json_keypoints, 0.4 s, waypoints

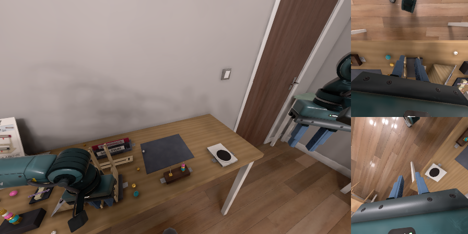R 350 -373 300, 1 0 -100, 42 91 1, 31. L 311 222 101, 7 0 -100, -12 99 -1, 28. Base. Camera 119 -4 538, 86 -3 -52, -4 -100 0
{"right": {"points": [349.5, -373.4, 420.0, 339.4, -396.1, 299.9, 360.9, -349.6, 300.2]}, "left": {"points": [302.8, 222.4, 220.7, 308.3, 246.0, 100.8, 313.8, 198.6, 101.2]}, "base": [0.0, 0.0, 0.000]}

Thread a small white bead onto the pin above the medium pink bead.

{"right": {"points": [349.4, -373.3, 420.0, 339.2, -396.4, 299.9, 361.0, -349.4, 300.2]}, "left": {"points": [266.6, 373.1, 205.5, 269.8, 397.2, 85.6, 266.2, 349.7, 85.4]}}
